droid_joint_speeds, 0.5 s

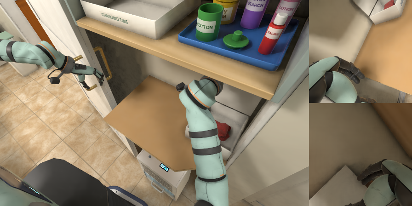R joints 35 41 -9 108 20 -77 66, 618 -337 1116, 65 -19 -74, 71 -19 68, 51, tips 13 7 105, 18 71 105, 4 72 105. L joints 85 71 -81 120 86 -54 50, 464 138 1034, 0 0 -100, -76 65 0, 42, tips 12 -12 105, 17 -67 105, 3 -67 105. Torso joints 294. Base. Camera 153 -346 1511, 53 33 -78, 44 -89 -9

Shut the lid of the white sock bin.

[0.09, -0.05, -0.09, -0.22, -0.37, 0.33, 0.07, 0.35, 0.000, 0.000, 0.000, 0.000, 0.003, 0.000, 0.000, 0.000, 0.000, 0.00, 0.00, 0.00, 0.00, 0.00, 0.00, 0.00, 0.48, 0.000, 0.000, 0.000, 0.000, 0.000, 0.000, 0.000, 0.000, 0.000, -0.001, 0.000, 0.000, 0.000]
